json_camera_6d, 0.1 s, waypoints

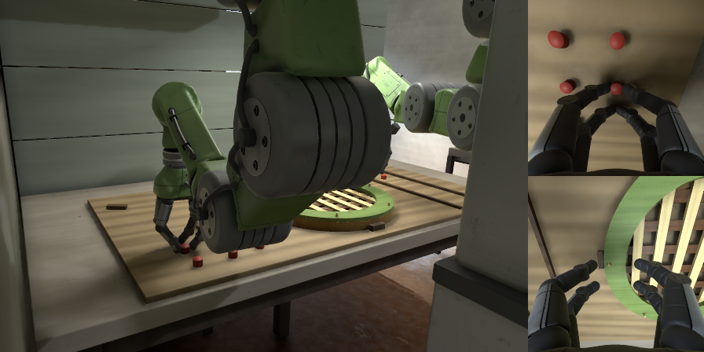R 286 -19 1109, -3 97 25, -85 11 -51, 52, tips 18 -34 146, 18 34 147, -18 35 146, -18 -34 147. L -158 124 775, -3 97 25, -85 11 -51, 15, tips 19 16 147, 18 -15 147, -18 -6 148, -18 7 147. Base. Camera 350, 3 -97 -25
{"right": {"position": [0.286, -0.019, 1.109], "rotation": [0.524, 0.228, -0.821, -0.851, 0.111, -0.513], "gripper": 0.052, "thumb": [0.018, -0.034, 0.146], "index": [0.018, 0.034, 0.147], "middle": [-0.018, 0.035, 0.146], "ring": [-0.018, -0.034, 0.147]}, "left": {"position": [-0.158, 0.124, 0.775], "rotation": [0.524, 0.228, -0.821, -0.851, 0.109, -0.513], "gripper": 0.015, "thumb": [0.019, 0.016, 0.147], "index": [0.018, -0.015, 0.147], "middle": [-0.018, -0.006, 0.148], "ring": [-0.018, 0.007, 0.147]}, "base": [0.000, 0.000, 0.000]}

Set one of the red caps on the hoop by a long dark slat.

{"right": {"position": [0.286, -0.018, 1.109], "rotation": [0.536, 0.228, -0.813, -0.844, 0.117, -0.524], "gripper": 0.053, "thumb": [0.018, -0.034, 0.146], "index": [0.018, 0.035, 0.146], "middle": [-0.018, 0.035, 0.146], "ring": [-0.018, -0.034, 0.147]}, "left": {"position": [-0.158, 0.112, 0.772], "rotation": [0.526, 0.226, -0.820, -0.850, 0.112, -0.515], "gripper": 0.000, "thumb": [0.019, 0.005, 0.143], "index": [0.018, 0.001, 0.141], "middle": [-0.018, 0.008, 0.140], "ring": [-0.018, -0.005, 0.140]}, "base": [0.000, 0.000, 0.000]}
